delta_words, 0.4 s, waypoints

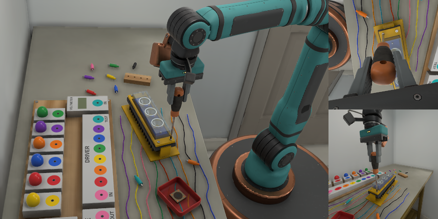R 112 747 915, 0 100 0, -92 0 -38, 32. Camera 971, 7 65 75, 99 -10 0

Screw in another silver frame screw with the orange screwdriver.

R down 1 cw 46 close 9
